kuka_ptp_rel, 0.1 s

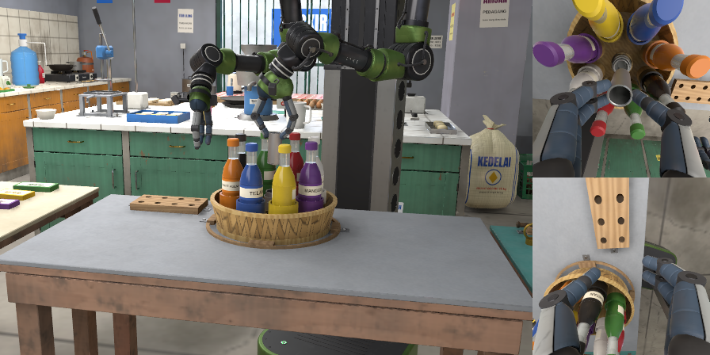R joints 21 -19 113 29 -66 131, 390 -286 953, 0 0 -100, -92 -39 0, 58, tips 0 -38 145, 12 37 146, -12 37 147. L joints -30 -2 106 26 -74 138, 425 -26 1005, 0 1 -100, 33 -94 -1, 26, tips 0 21 144, 12 -22 146, -12 -22 146. Torso joints 816. Base. Camera 1627 663 1210, -84 -50 -23, -51 86 1

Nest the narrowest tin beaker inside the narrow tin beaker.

R: GRIP(58.6)
L: PTP_REL {A1 0.00, A2 0.13, A3 -1.96, A4 0.64, A5 1.36, A6 -1.41}
L: GRIP(11.1)
